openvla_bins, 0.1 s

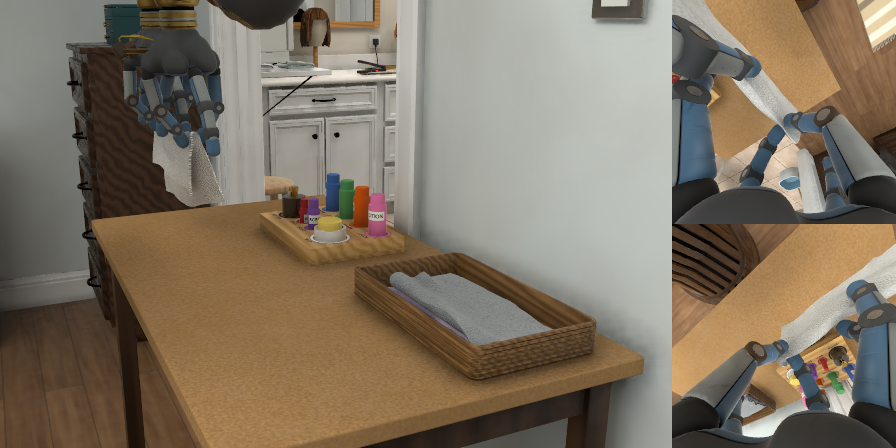R -256 -147 1270, 1 96 27, 84 -15 52, 3, tips 0 -4 178, 115 0 177, 0 18 178, -116 0 177. L -336 -195 1449, 0 96 26, -84 14 -52, 3, tips 0 13 175, 116 0 177, 0 -10 173, -115 0 177. Base. Camera 408, 0 -96 -27

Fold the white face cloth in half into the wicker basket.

128 128 128 128 128 128 0 128 128 128 128 128 128 128 128 128 128 128 128 128 128 128 128 128 128 0 128 128 128 128 128 128 128 128 128 128 128 128 128 128 128
